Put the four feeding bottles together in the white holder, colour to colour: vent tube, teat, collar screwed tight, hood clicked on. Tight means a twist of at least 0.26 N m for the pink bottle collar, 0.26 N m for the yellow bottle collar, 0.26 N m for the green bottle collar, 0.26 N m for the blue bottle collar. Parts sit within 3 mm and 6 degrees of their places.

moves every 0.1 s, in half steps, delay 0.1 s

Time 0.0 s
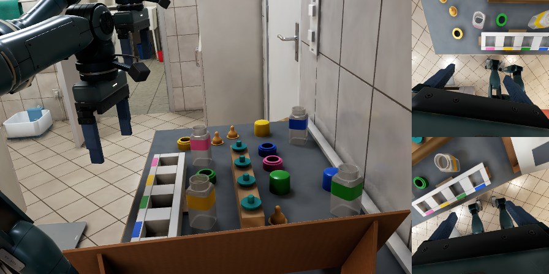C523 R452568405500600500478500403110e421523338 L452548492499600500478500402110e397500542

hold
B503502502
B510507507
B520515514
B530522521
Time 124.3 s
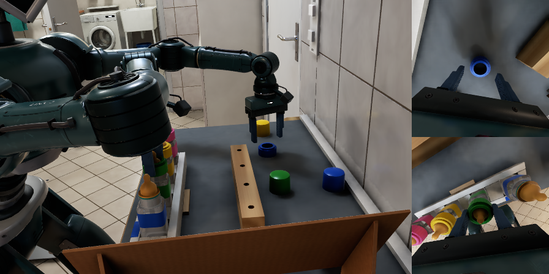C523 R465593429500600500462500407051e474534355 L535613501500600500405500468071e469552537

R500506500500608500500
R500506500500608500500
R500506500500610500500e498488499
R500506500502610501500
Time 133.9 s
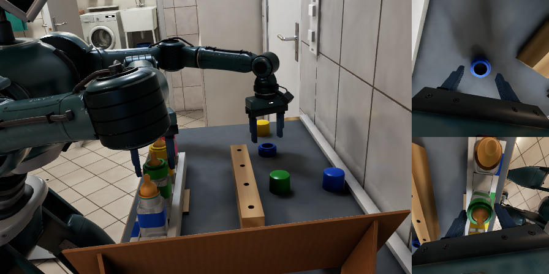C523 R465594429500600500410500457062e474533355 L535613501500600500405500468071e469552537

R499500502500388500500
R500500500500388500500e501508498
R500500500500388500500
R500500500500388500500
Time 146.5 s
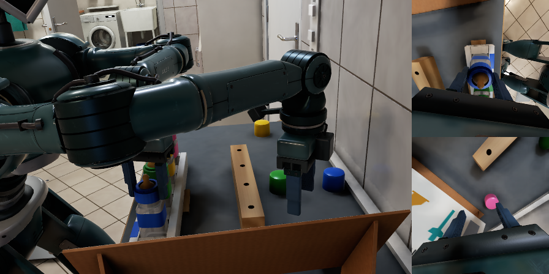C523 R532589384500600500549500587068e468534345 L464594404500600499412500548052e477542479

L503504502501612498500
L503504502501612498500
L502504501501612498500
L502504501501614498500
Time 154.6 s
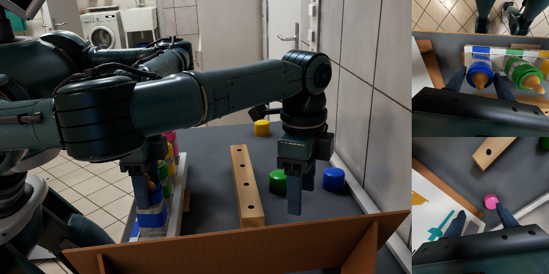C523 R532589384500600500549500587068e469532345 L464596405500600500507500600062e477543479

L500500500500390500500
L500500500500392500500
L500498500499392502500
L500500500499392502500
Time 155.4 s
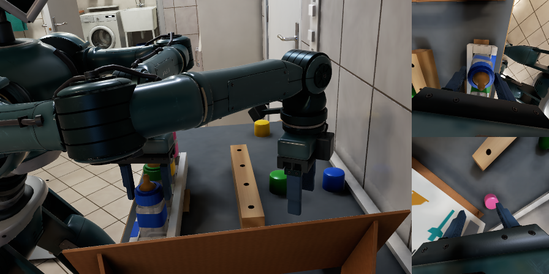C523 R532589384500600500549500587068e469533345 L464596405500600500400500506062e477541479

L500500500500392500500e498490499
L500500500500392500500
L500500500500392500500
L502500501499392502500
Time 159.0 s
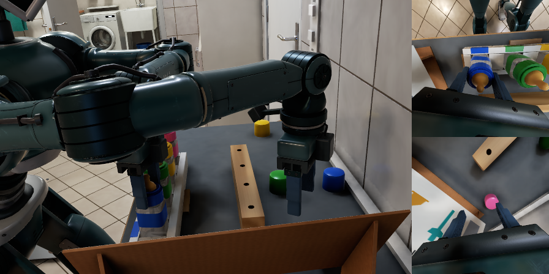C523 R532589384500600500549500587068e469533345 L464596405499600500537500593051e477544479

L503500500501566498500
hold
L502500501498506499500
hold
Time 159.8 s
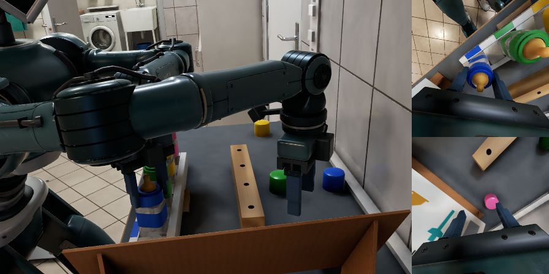C523 R532590384500600500549500587068e468533345 L464597404499600500579500562053e477545479

L500500503498536499490
hold
hold
hold
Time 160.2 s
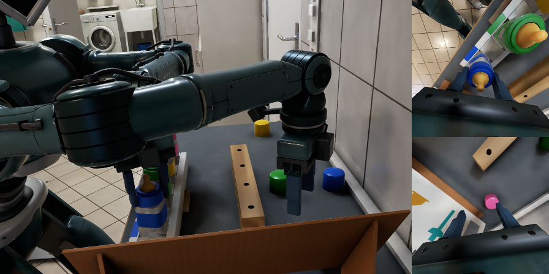C523 R532589384500600500549500587068e468534345 L464596404500600499588501547052e477545479

hold
L500500503503492500500
L500500503503478500500
L500500503502478501500
L500502503502486501516
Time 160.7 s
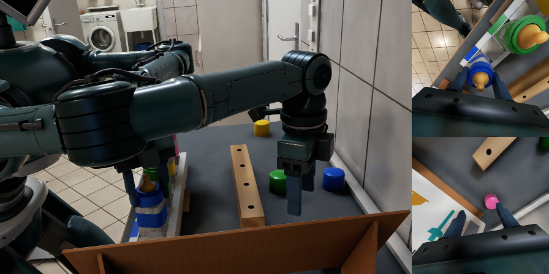C523 R532589384500600500549500587068e468534345 L464596404500600499585500553052e477545479

hold
L499500502
hold
L498500499500498500500
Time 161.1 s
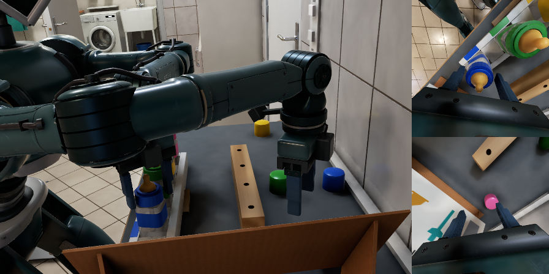C523 R532589384500600500549500587068e468534345 L465597405500600500583500556068e477545479

hold
hold
hold
hold
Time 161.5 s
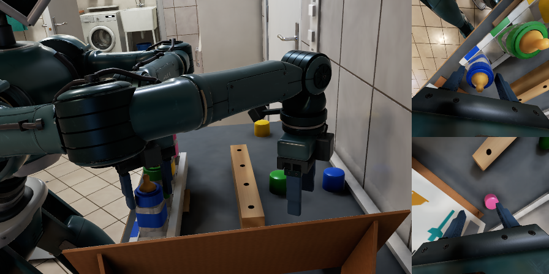C523 R532589384500600500549500587068e468534345 L464597405500600500582500557068e477545478

hold
L499500502
hold
hold
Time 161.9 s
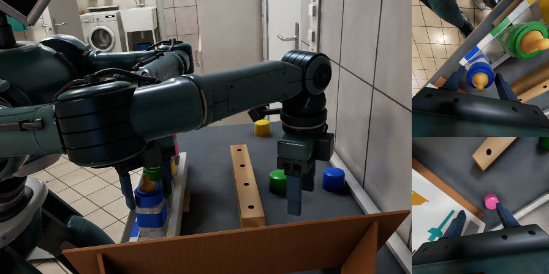C523 R532589384500600500549500587068e468534345 L464597405500600500582500557068e477545479

hold
R514516505 L500474500500490500500
R530536509 L500446500500478500500
R544560511 L504418501500470500500
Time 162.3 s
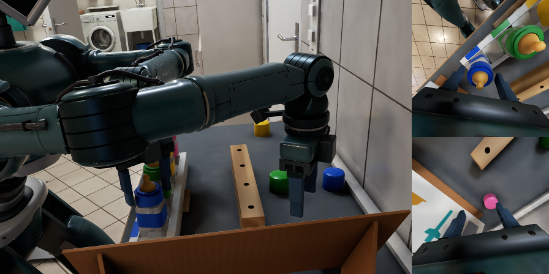C523 R535593385500600500549500587068e470536348 L464591405500600500578500563068e477542479

R550572513 L513406506500464500500
R541570512 L542428527500460500500e500456527
R528556510 L574466547500460500500
R514532505 L592500557500460500500
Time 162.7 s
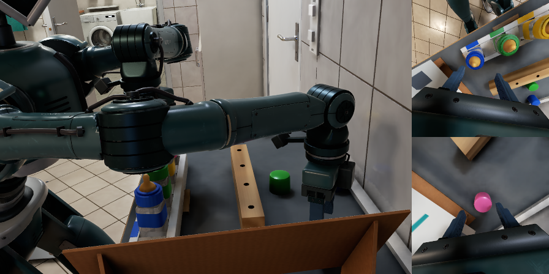C523 R543605387499600500549500587068e475542356 L470577408500600500560500580068e476535481

L593520558500460500500
L592530557500460500500
L590536556500460500500
L589540555500460500500
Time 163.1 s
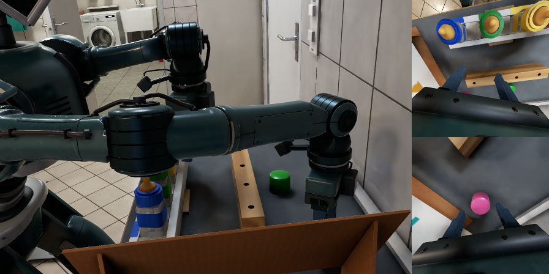C523 R544608387500600500549500587068e476545358 L492582423499600500531501595068e479539496

L589542555501460498500e503516534
L589544555501460498500e501512530
L587544554500460500500
L585548553500460500500
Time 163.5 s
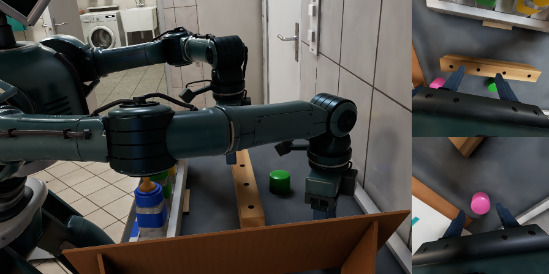C523 R544608387500600500549500587068e476544358 L508591433500600500505500600068e479541501

L585550553500460500500
L584552551500460500500
L580554549501462498500
L566550542501468498500
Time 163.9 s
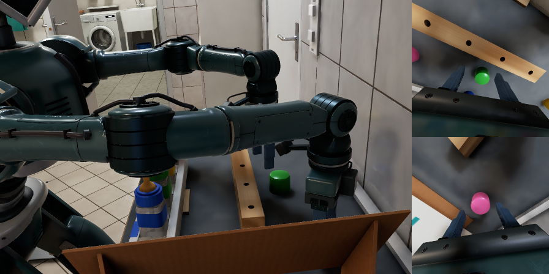C523 R544608387500600500549500587068e476545358 L526601445499600500475500597068e479547503

L548544529501474498500
L526526516500484497500
hold
L500498500500500500500
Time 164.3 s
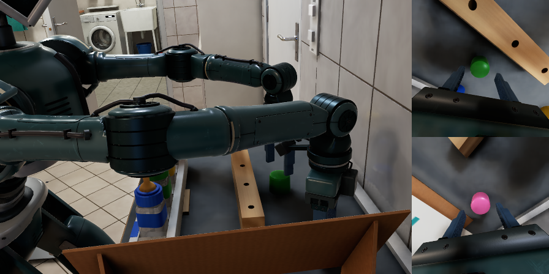C523 R544608387500600500549500587068e476545358 L535609450500600500460500592068e479552501

hold
hold
L501522498
L501544498
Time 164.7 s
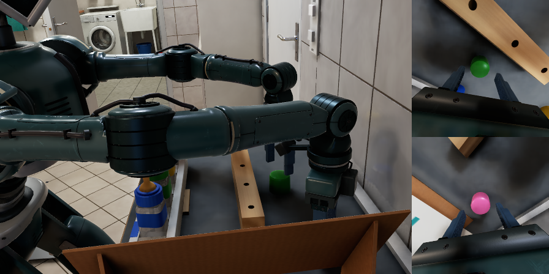C523 R544608387500600500549500587068e476545358 L535609450500600500460500592068e479552501

L501558498
L501552498e496522495
L500536500e497512498
L500518500500500497476e500502503
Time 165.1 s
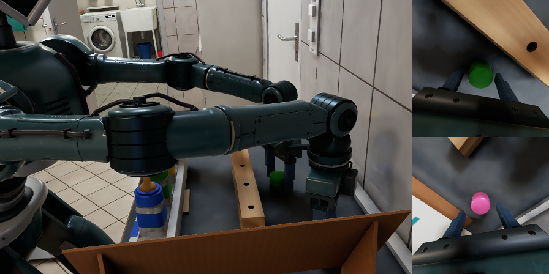C523 R544608387500600500549500587068e476544358 L535621450499600500461500592068e479557499

L500508500e500504503
L500504500500500500500e500502500
hold
hold
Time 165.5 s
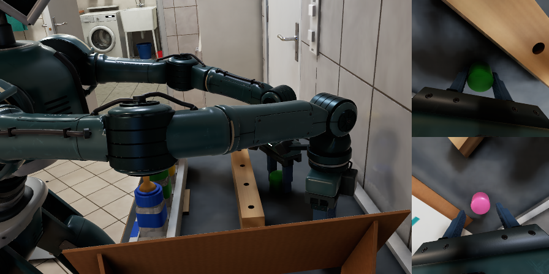C523 R544608387500600500549500587068e476544358 L535622450500600500461500592050e479558499

hold
L499500502500500500491
hold
hold
hold
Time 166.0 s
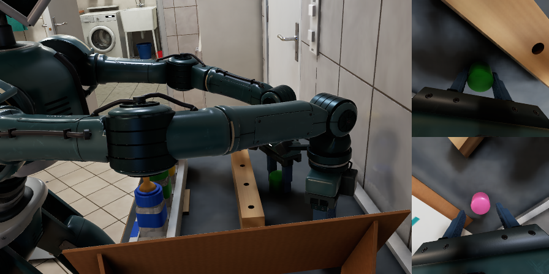C523 R544608387500600500549500587068e476544358 L535622450500600500461500592049e479558500

L498478499500492500500
L497452498500480500500
R500500500 L488426496500470500500
L477414494499464502500
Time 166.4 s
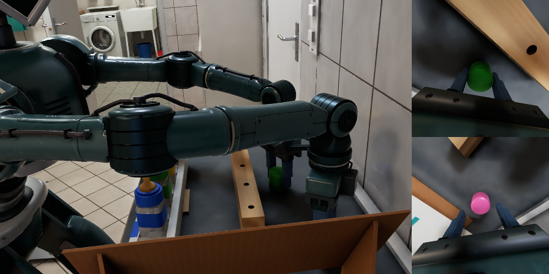C523 R544608387500600500549500587068e476544358 L534617450500600500455500589049e479555500

L462410491500462500500
L450416487500460500500
L437426482500460503500e498456520
L429434479500460503500e495460521
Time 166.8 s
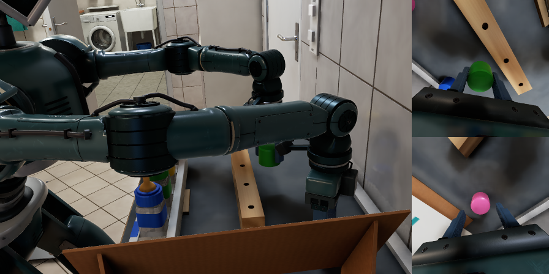C523 R544608387500600500549500587068e476545358 L525597447501600500429501571049e479545507

L423442478500460500500
L418448477499460502500
L416456477499460502500
L411462477500460503500
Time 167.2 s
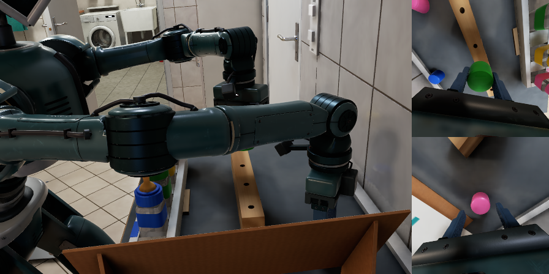C523 R544608387500600500549500587068e476545358 L511586443501600500414501550049e478540510

L408468474500460503500e497476498
L406472473499460502500e497474493
L406478473500460500500e498478489
L406482473499460502500e498478482
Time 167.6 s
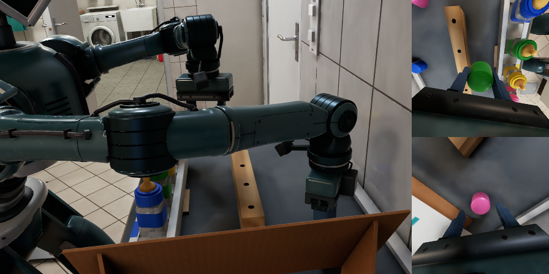C523 R544608387500600500549500587068e476545358 L492579438500600500403500523049e477535510

L405488472499460502500
L406492473499460502500
L422502479500466503500
L443510484500474503500
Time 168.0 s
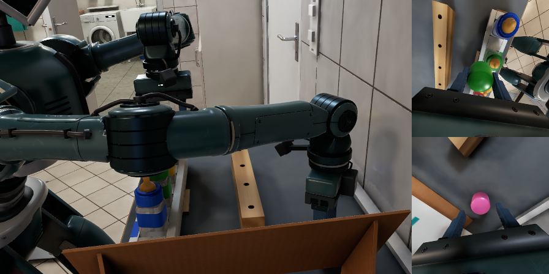C523 R544608387500600500549500587068e476544358 L472576432501600500400501494049e477531506

L468510490500486500500
L488504496500494500500
L500500500
hold
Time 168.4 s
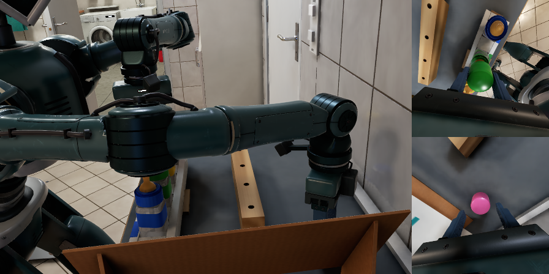C523 R544608387500600500549500587068e476544358 L464577429500600500402500482049e477530503

hold
hold
R500522500 L501520498
R500546500 L501540498
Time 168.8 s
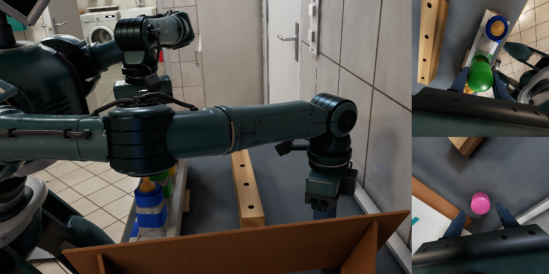C523 R544608387500600500549500587068e476545358 L464577429500600500402500482049e477531503

R500558500 L503548500
R500552500 L502546501
R500536500 L500540500
R500520500 L500534500
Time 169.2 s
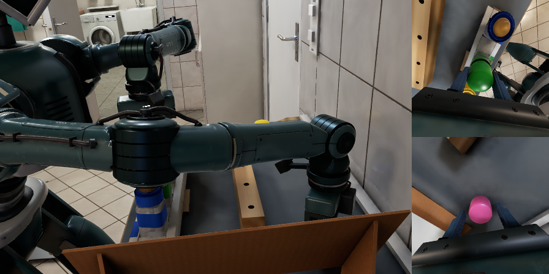C523 R544618387500600500549500587068e476550359 L465586429500600500402500482049e478535503

L500532500
L500540500
L500542500e502514501
hold
